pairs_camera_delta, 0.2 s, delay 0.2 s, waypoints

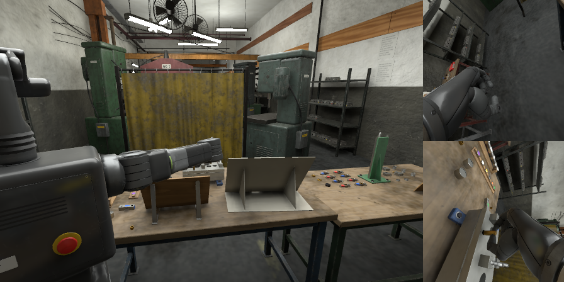R -110 157 1253, -3 66 75, -100 -6 2, 1, tips 17 34 106, 19 55 108, 6 45 62, -10 43 56, -22 42 51. L -835 212 644, -13 98 17, 55 21 -81, 11, tips 18 -28 106, 18 -66 108, 6 -43 74, -10 -40 66, -22 -40 59. Base. Camera 590, -1 -97 -26

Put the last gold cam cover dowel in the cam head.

R: position x=+1 y=+4 z=+1 grip=-1 thumb thumb_x=+1 thumb_y=+5 thumb_z=-3 index index_x=+1 index_y=-6 index_z=-3 middle middle_x=+0 middle_y=-1 middle_z=+1 ring ring_x=+0 ring_y=+0 ring_z=+0 little little_x=+0 little_y=+0 little_z=+0 | L: position x=+0 y=+0 z=+0 rotation rx=+0.0 ry=+0.0 rz=-0.1 grip=+1 thumb thumb_x=+0 thumb_y=+0 thumb_z=+0 index index_x=+0 index_y=+0 index_z=+0 middle middle_x=+0 middle_y=+0 middle_z=+0 ring ring_x=+0 ring_y=+0 ring_z=-1 little little_x=+0 little_y=+0 little_z=+0 | base forward=+0 left=+0 turn_left=+0.1
